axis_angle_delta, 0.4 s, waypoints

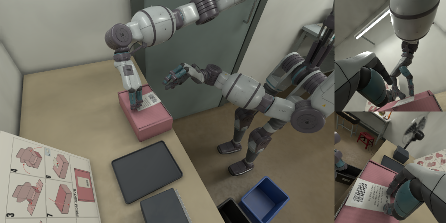R 826 -2 900, -1 2 -100, -3 100 2, 26, tips 22 35 153, 30 81 154, 6 81 154. L 674 -36 934, 91 20 -37, -33 -24 -91, 7, tips 21 -39 153, 24 -77 155, 9 -54 92. Base. Camera 892 565 1474, -24 -62 -75, -96 28 7

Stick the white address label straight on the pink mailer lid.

right position: -0.5 -1.3 1.3; rotation: 0.71 -0.54 0.45 0.1; gripper: 2.5; thumb: -0.1 0.0 0.0; index: 0.0 0.0 0.0; middle: 0.0 -0.1 0.0
left position: 0.7 1.5 -1.7; gripper: 0.7; thumb: 0.0 -0.1 0.0; index: 0.0 0.0 0.0; middle: 0.0 0.0 0.0
base: 0.0 0.0 0.0
